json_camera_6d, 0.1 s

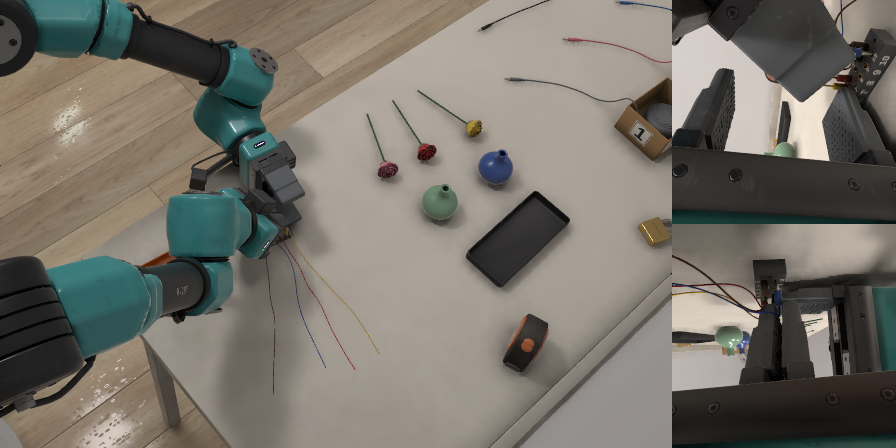R -99 -2 1187, 36 -1 93, -73 -63 28, 4. L -70 -26 1192, 53 79 -31, -10 42 90, 70. Camera 1860, 11 -49 -86
{"right": {"position": [-0.099, -0.002, 1.187], "rotation": [-0.583, 0.777, 0.236, -0.727, -0.629, 0.277], "gripper": 0.004}, "left": {"position": [-0.070, -0.026, 1.192], "rotation": [-0.844, 0.446, -0.300, -0.097, 0.423, 0.901], "gripper": 0.070}}

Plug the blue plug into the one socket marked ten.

{"right": {"position": [-0.101, 0.002, 1.194], "rotation": [-0.585, 0.776, 0.235, -0.726, -0.631, 0.274], "gripper": 0.000}, "left": {"position": [-0.073, -0.021, 1.201], "rotation": [-0.846, 0.443, -0.296, -0.106, 0.404, 0.908], "gripper": 0.073}}
